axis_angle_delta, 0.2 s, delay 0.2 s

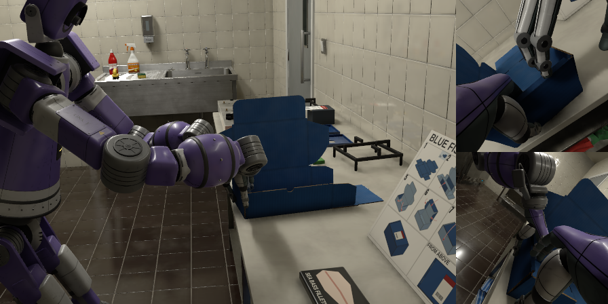R 534 -89 945, 7 31 -95, 0 95 31, 76, tips 15 1 125, 21 92 126, 4 92 125, -12 93 121. L 527 20 886, 0 -1 -100, -100 3 0, 5, tips 16 -37 123, 21 -58 125, 4 -57 123, -12 -58 121. Base. Camera 413 -1324 1420, 7 96 -28, 100 -8 -4

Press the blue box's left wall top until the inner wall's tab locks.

right position: 0.0 0.0 -2.2; rotation: -0.40 -0.33 -0.85 0.1; gripper: 7.5; thumb: 0.0 0.0 0.0; index: 0.0 0.0 0.0; middle: 0.0 -0.1 0.0; ring: 0.0 0.0 0.0
left position: -0.1 0.1 -0.4; rotation: 0.43 0.84 0.33 0.3; gripper: 0.0; thumb: -0.1 -0.5 -0.1; index: 0.0 0.5 -0.2; middle: 0.0 -0.2 0.1; ring: 0.0 -0.1 0.1
base: 0.0 0.0 0.0
